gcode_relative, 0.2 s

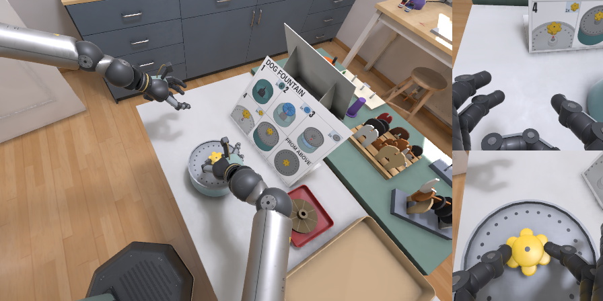R 567 103 913, 21 68 -70, 96 -29 1, 34, tips 0 -26 144, 23 87 141, 0 25 146, -23 89 140. L 618 363 950, 71 -23 -67, -31 -95 0, 54, tips 0 37 145, 23 -49 147, 0 -35 147, -23 22 97. Camera 338 -128 1522, 39 33 -86, 75 -65 9

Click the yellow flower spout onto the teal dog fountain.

T1 G91 G1 X0.0 Y0.6 Z10.8 A0.0 B0.0 C0.0 S19.5
T2 G91 G1 X0.4 Y0.1 Z-0.3 A0.0 B0.0 C0.0 S53.3
